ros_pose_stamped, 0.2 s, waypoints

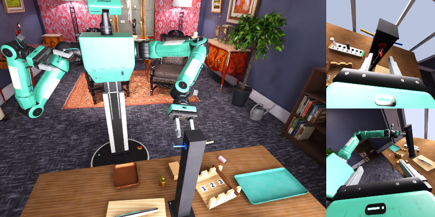R 374 -228 580, 30 93 -23, 89 -35 -29, 110. L 829 244 408, 85 -16 -50, -8 -98 19, 46. Camera 1297 -10 835, -81 27 -51, 29 96 5
right_pose: {position: {x: 0.3740, y: -0.2282, z: 0.5804}, orientation: {x: -0.695, y: -0.360, z: -0.440, w: 0.440}}
right_gripper: {position: 0.1100}
left_pose: {position: {x: 0.8290, y: 0.2436, z: 0.4083}, orientation: {x: 0.865, y: 0.015, z: 0.490, w: 0.104}}
left_gripper: {position: 0.0462}

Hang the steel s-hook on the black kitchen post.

right_pose: {position: {x: 0.3736, y: -0.2278, z: 0.5806}, orientation: {x: -0.695, y: -0.360, z: -0.441, w: 0.439}}
left_pose: {position: {x: 0.8038, y: 0.2462, z: 0.4102}, orientation: {x: 0.865, y: 0.015, z: 0.491, w: 0.104}}
